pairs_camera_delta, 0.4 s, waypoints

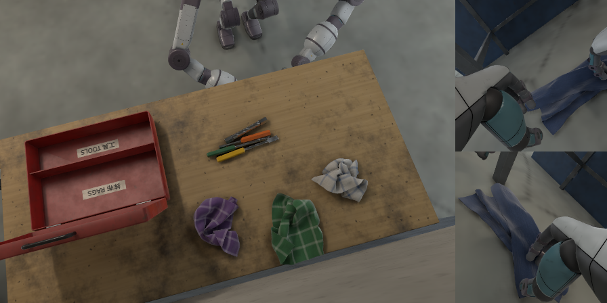R 219 -176 2132, 5 33 94, 68 68 -27, 37, tips 22 29 153, 30 87 155, 6 87 154. L 423 -301 2060, 5 38 92, -21 -90 38, 40, tips 22 -28 153, 30 -88 154, 6 -88 154. Base. Camera 2020, -4 -29 -96

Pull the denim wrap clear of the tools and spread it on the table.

R: position x=+1 y=+1 z=+4 thumb thumb_x=+0 thumb_y=+0 thumb_z=+0 index index_x=+0 index_y=-1 index_z=+0 middle middle_x=+0 middle_y=+1 middle_z=+0 | L: grip=-1 thumb thumb_x=+0 thumb_y=+0 thumb_z=+0 middle middle_x=+0 middle_y=+0 middle_z=+0
